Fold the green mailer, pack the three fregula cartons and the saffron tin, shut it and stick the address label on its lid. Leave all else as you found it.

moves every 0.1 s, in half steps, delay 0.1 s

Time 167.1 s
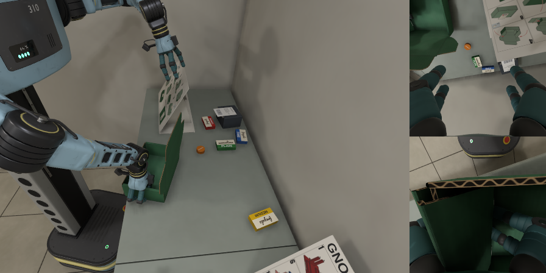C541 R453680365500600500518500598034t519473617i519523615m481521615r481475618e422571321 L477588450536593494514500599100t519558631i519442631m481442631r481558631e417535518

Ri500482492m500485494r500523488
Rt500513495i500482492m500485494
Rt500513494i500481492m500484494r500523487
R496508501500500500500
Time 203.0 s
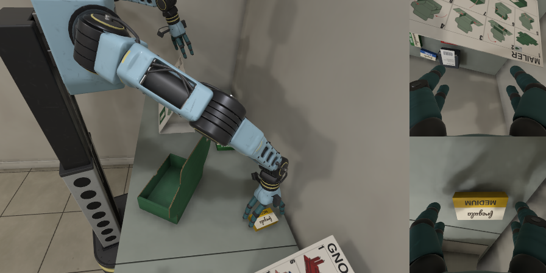C541 R567669344508597479593500538112t518434631i519566631m481566631r481434631e511562336 L481588512533593516456500590101t519558631i519442631m481442632r481558631e392535534

R500526504t500504500i500495500m500495500r500505500
R497528501t500502501i500496502m500495502r500505502
R498526499t500507502i500489503m500489503r500511503
R496518499t500502500i500498500m500498500r500502500
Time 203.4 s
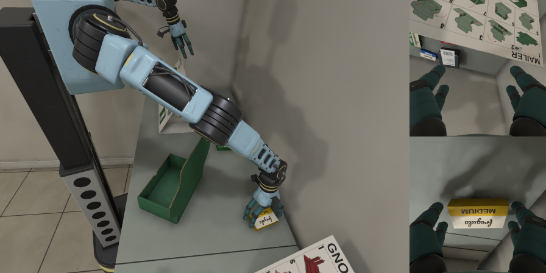C541 R567674344508597479593500537105t518439632i519560633m481559633r481441633e510567341 L481588512533593516456500590101t519558631i519442631m481442632r481558631e392535534

Rt500507501i500490501m500491501r500509501
Rt500510502i500485502m500485502r500515502
Rt500509502i500486502m500486502r500513502
Rt500509501i500484502m500484502r500516502
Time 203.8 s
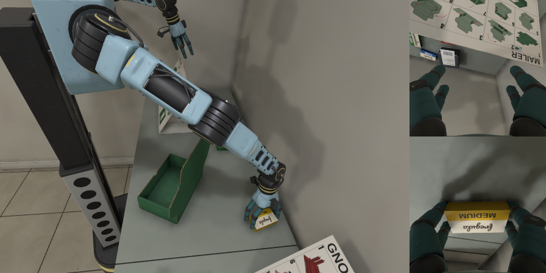C541 R567675345509597479593500537091t518446633i519553634m481553634r481447634e510568341 L481588512533593516456500590101t519558631i519442631m481442632r481558631e392535534

Ri500484502m500484502r500516502
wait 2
R498498499
Rt500506501i500488501m500488501r500512501
Rt500502501i500496501m500496501r500504501
R498494499t500499500i500501500m500501500r500499500
R498474499t500498500i500503500m500503500r500497500
R498452499t500499500i500501500m500501500r500499500
R496436499t500498501i500502501m500502501r500498501
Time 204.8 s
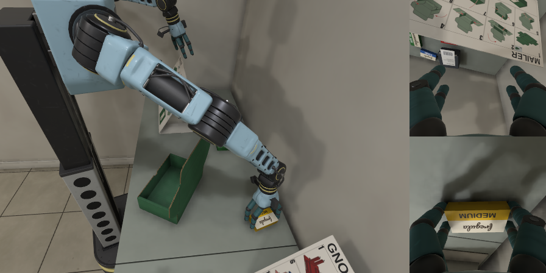C541 R567673345509597479593500537096t518444633i519555634m481555634r481444633e510564338 L481588512533593516456500590101t519558631i519442631m481442632r481558631e392535534

R496434499t500495500i500504500m500504500r500497500
R496452499t500493499i500507499m500507499r500494499
Rt500494498i500507498m500507498r500493498
Rt500495499i500506498m500506498r500494498
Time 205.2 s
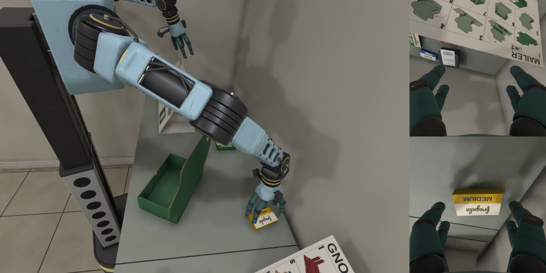C541 R567663344509597479593500537106t518438633i519560633m481560634r481440633e511558333 L480588512533593516456500590101t519558631i519442631m481442632r481558631e392535534

Rt500497499i500505498m500504498r500495498
Rm500503499
R496502500m500502499
R496524500e504516523
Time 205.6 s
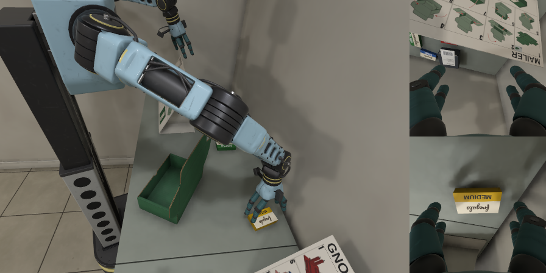C541 R567663345508597479593500537112t518434632i519565632m481565632r481435631e511558333 L481588512533593516456500590101t519558631i519442631m481442632r481558631e392535534

R495548502500498500500t500501500i500499500m500499500r500501500
R497554503t500504501i500494502m500494502r500507502
R495544502t500504500i500496500m500496500r500504500
R496534500t500502500i500496501m500496501r500504501
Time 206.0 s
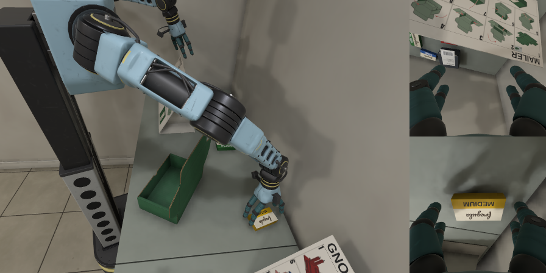C541 R567671345508597479592500538110t518436632i519563632m481563632r481437632e511564338 L481588512533593516456500590101t519558631i519442631m481442632r481558631e392535534

R496528499t500506502i500490503m500490503r500510503
R498518499t500501500i500499500m500499500r500501500
Rt500506502i500492502m500492502r500509502
Rt500498499i500503499m500503499r500497499
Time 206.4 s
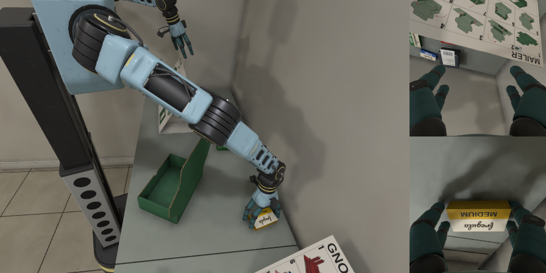C541 R567675345508598479592500538101t518441633i519557633m481557634r481443633e510567341 L481588512533593516456500590101t519558631i519442631m481442632r481558631e392535534

Rt500504501i500494501m500494501r500506501
Rt500507501i500487502m500488502r500512502
Rt500511502i500482502m500482502r500518502
Rt500510501i500483501m500483501r500517501
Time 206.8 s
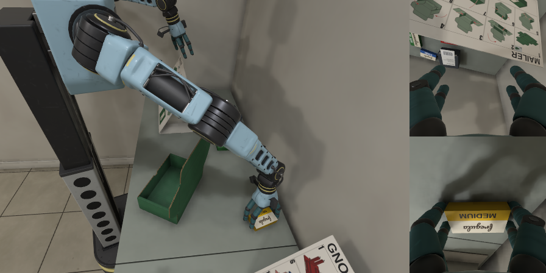C541 R567675345509597479592500538093t518445633i519554634m481554634r481446634e510567341 L481588512533593516456500590101t519558631i519442631m481442632r481558631e392535534

Rr500517501
Rr500517501
hold
Ri500484502
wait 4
Rt500506501i500488502m500488502r500513502
Rt500502501i500496501m500496501r500504501
R498494499t500499500i500501500m500501500r500499500
R498474499t500497500i500503500m500503500r500497500
R498450499t500499500i500501500m500501500r500499500
R496434499t500498501i500502501m500502501r500498501
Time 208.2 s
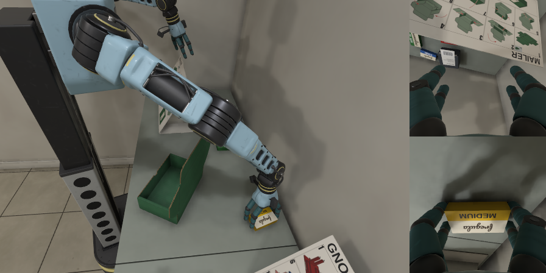C541 R567673345509597479592500538096t518444633i519556633m481556633r481444633e510564338 L481588512533593516456500590101t519558631i519442631m481442632r481558631e392535534

R496434499t500496500i500504500m500504500r500496500
R496454499t500493499i500507499m500507499r500493499
R498476499t500493498i500507498m500507498r500493498
Ri500506498m500506498r500494498
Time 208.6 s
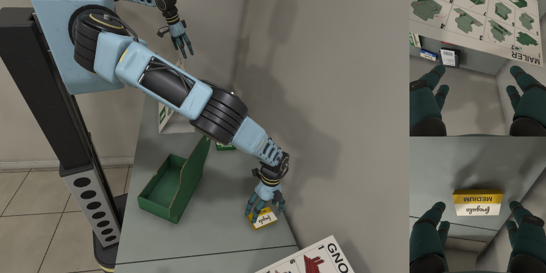C541 R567663345509597479592500538106t518439633i519560633m481560633r481440633e511557332 L480588512533593516456500590101t519558631i519442631m481442632r481558631e392535534

Rr500496498
Rt500498499i500503499m500503499r500497499
R496502500
R496524500
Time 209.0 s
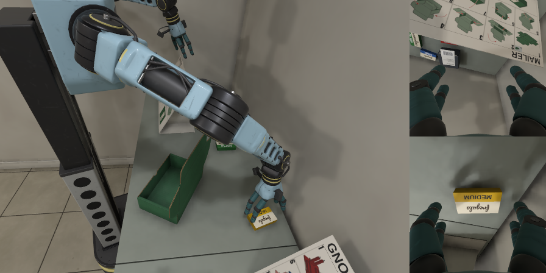C541 R567663345508597479592500538112t518435631i519565632m481565632r481435631e511557332 L481588512533593516456500590101t519558631i519442631m481442632r481558631e392535534

R495548502t500501500i500499500m500499500r500501500e503536537
R497554503t500504502i500494502m500494502r500506502
R497544501t500504500i500496500m500496500r500504500
R498534499t500502501i500497501m500497501r500504501
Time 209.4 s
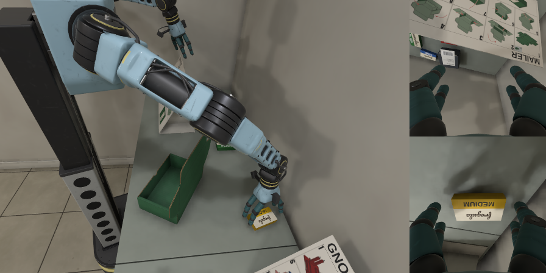C541 R566671345508598479592500538111t518436632i519563632m481563632r481437632e511563338 L481588512533593516456500590101t519558631i519442631m481442632r481558631e392535534

R496526499t500506502i500490503m500490503r500510503
R498516499t501500500i500499500m500499500r500501500
R497508501t500505501i500492502m500492502r500508502
Rt500509501i500485502m500486502r500514502
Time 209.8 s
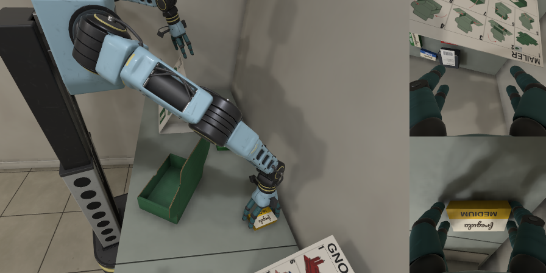C541 R566675345508597479592500538101t519440633i519558634m481557634r481443634e510567341 L481588512533593516456500590101t519558631i519442631m481442632r481558631e392535534

Ri500487502m500487502r500513502
Rt500508502i500486502m500487502r500514502
Rt500507502i500485502m500485502r500516502
hold
Rt500507501
hold
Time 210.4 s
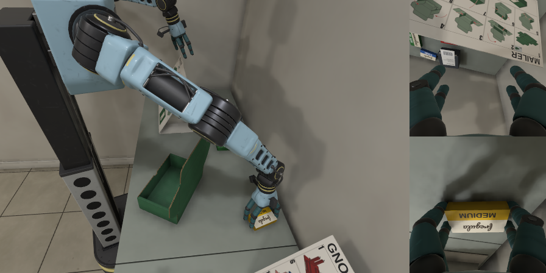C541 R566675345509597480592500538092t519445634i519554634m481553635r481446634e510567341 L481588512533593516456500590101t519558631i519442631m481442632r481558631e392535534

hold
R496498499
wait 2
R498494499t500505501i500489502m500489502r500511502
R498474499t500502501i500496501m500496501r500504501
R498452499t500499500i500501500m500501500r500499500
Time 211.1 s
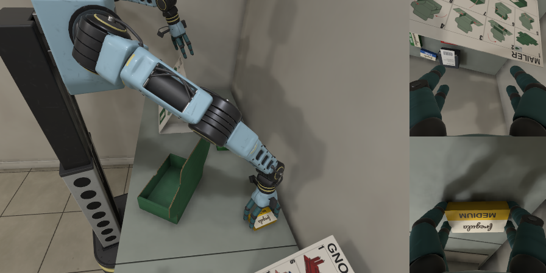C541 R566675345509597479592500538092t519445634i519554634m481553635r481446634e510566340 L481588512533593516456500590101t519558631i519442631m481442632r481558631e392535534

R498434499t500497500i500503500m500502500r500497500
R498434499
R498452499
Rt500497499i500503499m500504499r500497499
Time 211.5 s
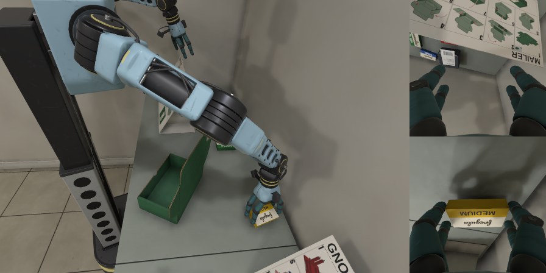C541 R566665345509597479592500538098t519442634i519557634m481556634r481443634e511557333 L481588512533593516456500590101t519558631i519442631m481442632r481558631e392535534

Rt500495498i500506498m500507498r500494498
Rt500494499i500507498m500508498r500493498
Rt500495499i500507498m500507498r500494498
R496502500t500497499m500505498r500496498
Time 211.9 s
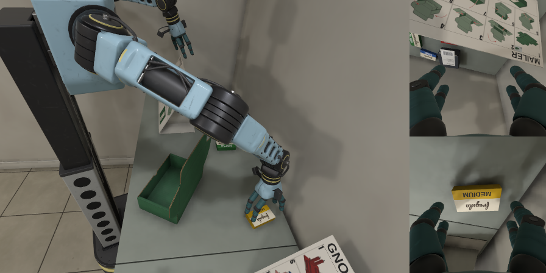C541 R566663345509597479592500538109t519437632i519562633m481562633r481438633e511557332 L481588512533593516456500590101t519558631i519442631m481442632r481558631e392535534

R492526505500498500500r500497499e504514523
R488548510500494500500t500499499i500502499
R489552511
R493542506
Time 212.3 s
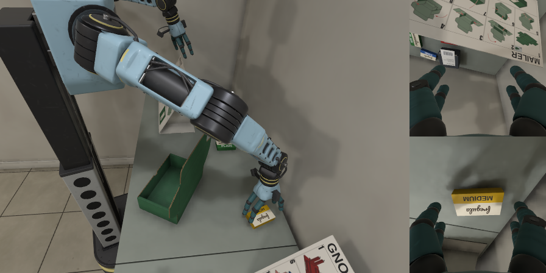C541 R565668346509598480592500540112t519435631i519565632m481565631r481434631e511561337 L480588512533593516456500590101t519558631i519442631m481442632r481558631e392535534

R497534503
R497528501
R497518501
hold
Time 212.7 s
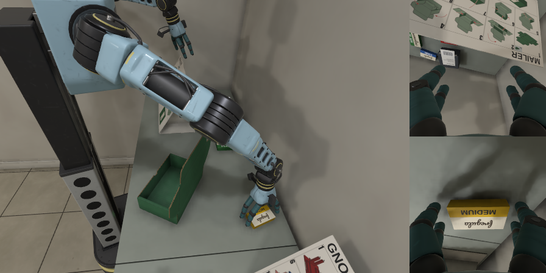C541 R565674347509597480591500540112t519434631i519566631m481566631r481434631e510566340 L481588512533593516456500590101t519558631i519442631m481442632r481558631e392535534

hold
Rt500506500i500494500m500495500r500506500
Rt500512500i500488500m500488500r500512500
Rt500512500i500488500
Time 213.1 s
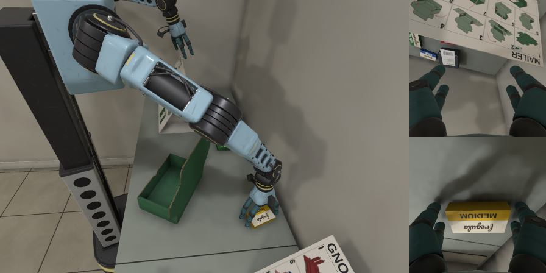C541 R565675347509597480591500541110t519437631i519564631m481563631r481437632e510566340 L481588512533593516456500590101t519558631i519442631m481442632r481558631e392535534

Rt500511500i500489500m500489500r500510500
Rt500504500i500496500m500491500r500509500
Rt500499500i500501500m500502500r500504500
Rt500505501i500492501m500493501r500505501
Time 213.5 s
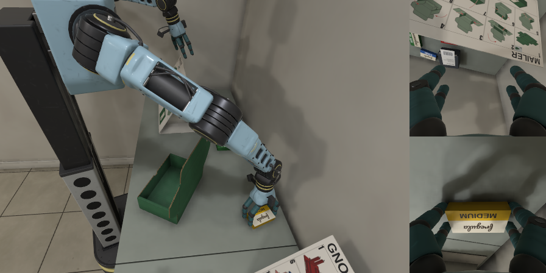C541 R565675347509597480591500541093t519446631i519555631m481555631r481447631e510566340 L481588512533593516456500590101t519558631i519442631m481442632r481558631e392535534

R496498499t500511501i500483502m500484502r500513502
Rt500516501i500475501m500476501r500522501
Ri500477501
R498498499
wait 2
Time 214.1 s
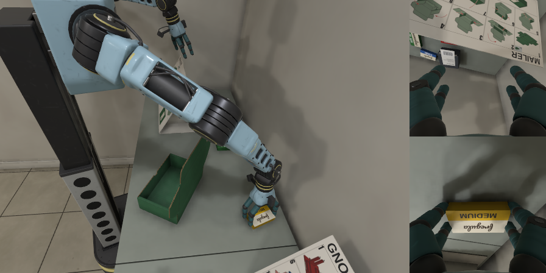C541 R565675347509597479591500540090t519448631i519554631m481553631r481448632e510566340 L481588512533593516456500590101t519558631i519442631m481442632r481558631e392535534

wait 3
R500496500
hold
hold
R498498499
hold
R496496499
R496482499
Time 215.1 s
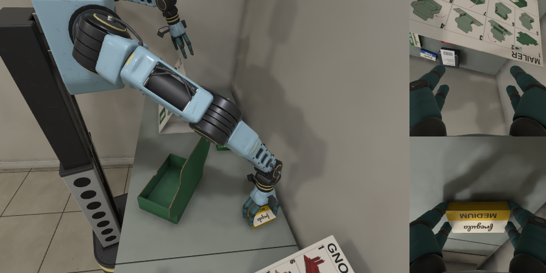C541 R565675347509597480591500540090t519448631i519554631m481553631r481448632e510566340 L481588512533593516456500590101t519558631i519442631m481442632r481558631e392535534

R498464499
R498434499
R498404499
R498376499e500416438
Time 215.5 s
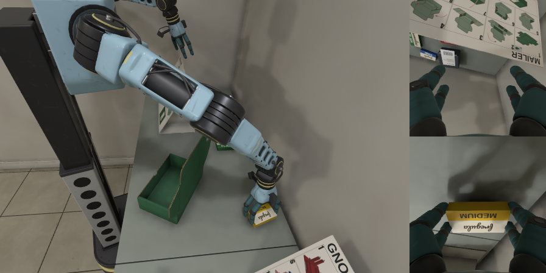C541 R565668347509597479591500541090t519448631i519554631m481553631r481448632e511558334 L481588512533593516456500590101t519558631i519442631m481442632r481558631e392535534

R496356499
R496346499
R496352499
R498396499
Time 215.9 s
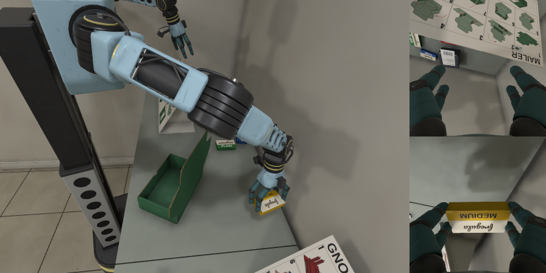C541 R565643347510597480591499541090t519448631i519553631m481553631r481448632e507544321 L481588512533593516456500590101t519558631i519442631m481442632r481558631e392535534

R498446499
hold
hold
hold
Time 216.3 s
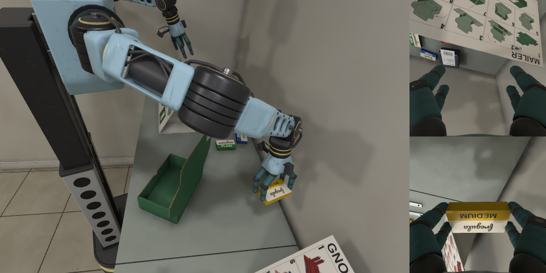C541 R565634347509598480591500541090t519448631i519553631m481553631r481448632e506542319 L481588512533593516456500590101t519558631i519442631m481442632r481558631e392535534

hold
B499500495
B499500487
B498500477
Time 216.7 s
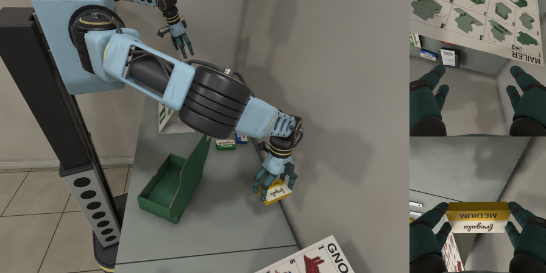C541 R564634345509597479592500540090t519448631i519553631m481553631r481448632e504542317 L482588511533593515457500591101t519558631i519442631m481442632r481558631e394535534

B496499467
B495499459
B495499451
B494499443
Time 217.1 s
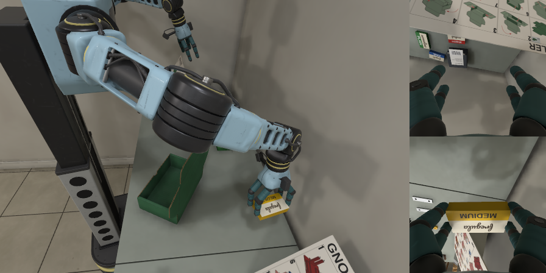C541 R556634328506597479596500529090t519448631i519553631m481553631r481448632e491542305 L491588502534593511467500595101t519558631i519442631m481442632r481558631e408535534

B493499437
B493499432
B492499427
B492499424
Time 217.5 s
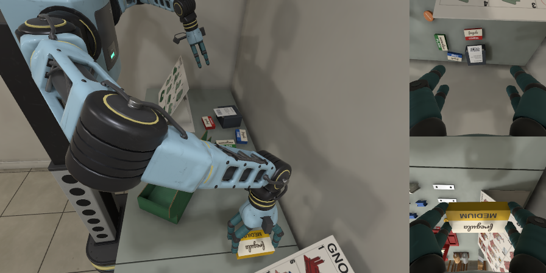C541 R535634299502598478600500510090t519448631i519553631m481553631r481448632e466542289 L506588482536593504487500599101t519558631i519442631m481442632r481558631e432535530

B492499422
B492499420
B491499420
B491499422
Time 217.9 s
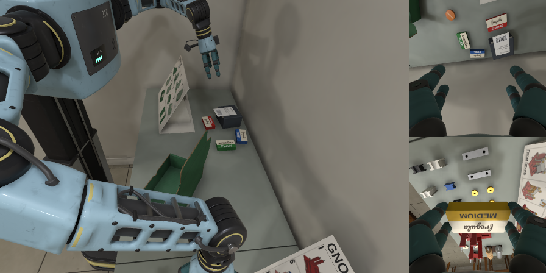C541 R502634269497598478599500486090t519448631i519553631m481553631r481448632e433542276 L519588454536593496511500599101t519558631i519442631m481442632r481558631e458535519

B492499425
B493499429
B493499433
B493499439
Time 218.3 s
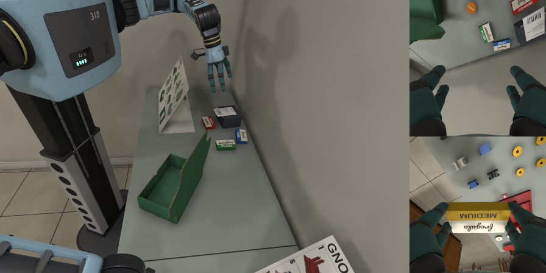C541 R466634250492598480593500464090t519448631i519553631m481553631r481448632e401542273 L524588427534593488533500594101t519558631i519442631m481442632r481558631e479535503

B494499446
B495499454
B496499462
R499498503498500501500 B497499470
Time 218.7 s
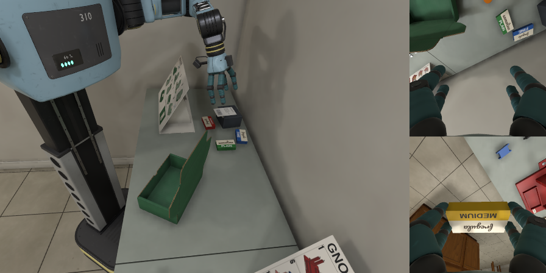C541 R439634242489598481586500449090t519448631i519553631m481553631r481448632e380542274 L524588407532593483548500588101t519558631i519442631m481442632r481558631e491535491

B498500479
B499500489
R501496504
hold
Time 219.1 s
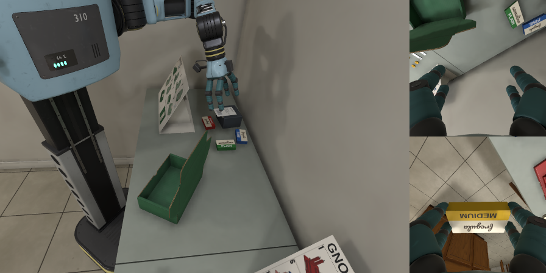C541 R429634240487597481583500445090t519448631i519553631m481553631r481448632e374542275 L523588400531593481553500585101t519558631i519442631m481442632r481558631e494535487

hold
hold
hold
R504502552498480501500
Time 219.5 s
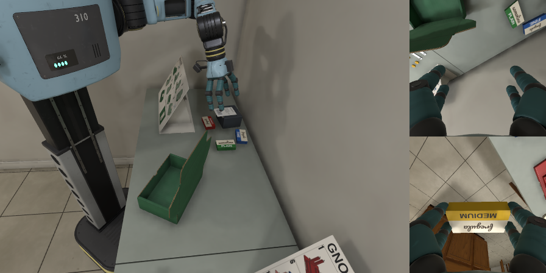C541 R430633240487597481583500445090t519448631i519553631m481553631r481448632e375542275 L523588400531593481552500585101t519558631i519442631m481442632r481558631e494535487

R510504603498458504500
R513506640498444504500
R514506649498440504500
R518508651498440504500e519498498
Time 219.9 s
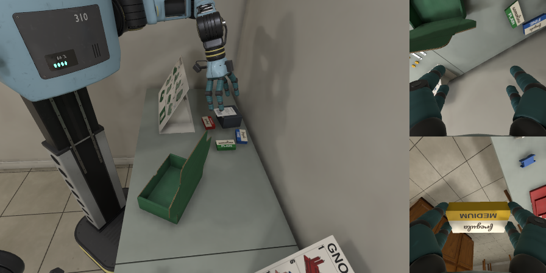C541 R432635260491597476596501471090t519448631i519553631m481553631r481448632e371542275 L523588401531593481552500585101t519558631i519442631m481442632r481558631e494535487

R524510649499442506500e539504498
R532510646499444506500e562504499
R541512644499446506500
R548514641498448504500
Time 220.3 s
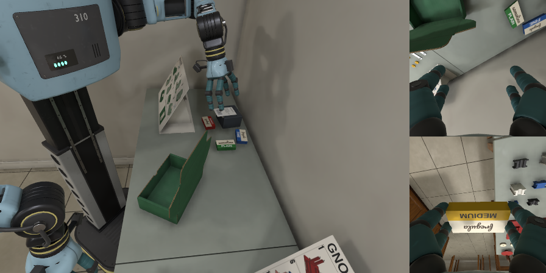C541 R438637285497596472600505505090t519448631i519553631m481553631r481448632e381542275 L524588400531593481552500585101t519558631i519442631m481442632r481558631e494535487

R554514639500448503500
R556514638501448502500e609522526
R556514638503448500500e612522536
R556514635504450499500e608522544
